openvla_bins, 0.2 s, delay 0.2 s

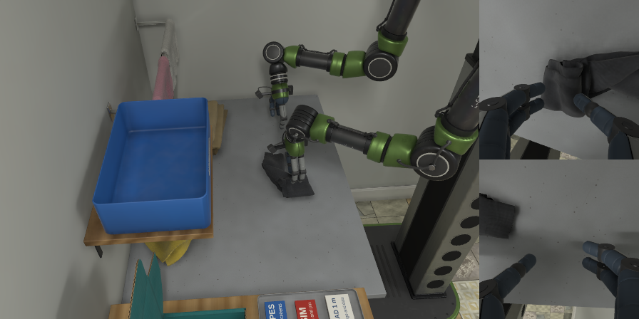R 142 -149 1481, 3 73 68, -21 -66 72, 60, tips 0 -39 145, 12 38 147, -12 37 146. L 173 46 1297, 7 83 55, -21 -53 82, 37, tips 0 28 146, 12 -26 147, -12 -27 147. Base. Camera 1001, -3 -73 -68

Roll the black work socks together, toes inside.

128 128 128 128 128 128 121 128 128 128 128 128 128 128 128 128 126 126 134 131 118 120 85 128 130 128 128 124 128 128 126 128 128 128 128
